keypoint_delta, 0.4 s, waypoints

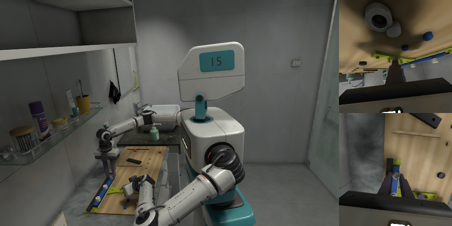R -390 714 1019, 0 100 0, 99 0 -17, 29. L -288 730 922, -57 54 62, -74 0 -68, 0. Base. Camera 765, -2 33 94, 100 7 0

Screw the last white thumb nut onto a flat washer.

R499501500512500460491500539 L499506500502504497502504497 B500500500
